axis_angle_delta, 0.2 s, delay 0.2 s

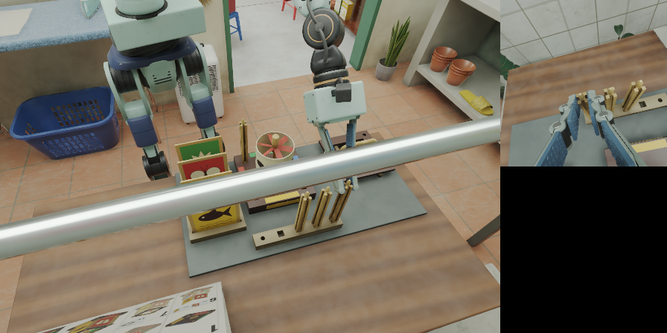R 744 220 970, 66 -11 -74, -16 -99 0, 15. Camera 978 -85 1434, -58 26 -77, 42 91 -1

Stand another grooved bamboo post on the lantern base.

position: -3.3 0.1 4.1; rotation: 0.43 0.90 -0.03 0.1; gripper: 0.0
